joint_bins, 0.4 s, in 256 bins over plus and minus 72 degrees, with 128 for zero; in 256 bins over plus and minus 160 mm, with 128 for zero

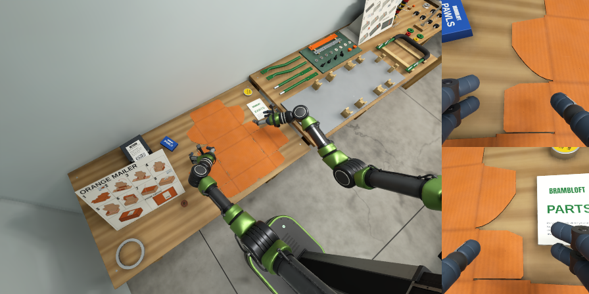R joints 17 23 70 56 -68 54, 747 -306 907, 69 -2 -72, -10 -99 -7, 69, tips 0 -43 145, 12 42 147, -12 42 147. L joints -2 41 40 60 -63 42, 815 86 905, 65 -22 -73, -24 -97 7, 69, tips 0 44 145, 12 -43 147, -12 -43 147. Torso joints 677. Base. Camera 480 323 1885, 27 -31 -91, -69 -73 5

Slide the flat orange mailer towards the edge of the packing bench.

129 128 122 130 131 121 140 128 128 128 128 128 128 128 128 128 129 131 116 133 132 118 141 128 128 128 128 128 128 128 128 128 128 128 128 128
